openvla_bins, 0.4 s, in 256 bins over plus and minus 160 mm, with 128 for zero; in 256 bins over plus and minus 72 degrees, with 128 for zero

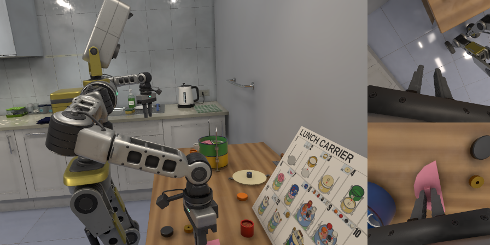R 41 307 646, 6 97 24, -28 -21 94, 11. L -201 -42 1474, 6 97 23, -60 22 -77, 23. Base. Camera 481, -6 -97 -24

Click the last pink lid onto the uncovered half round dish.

131 70 143 128 121 126 0 128 128 128 128 128 128 54 128 128 128
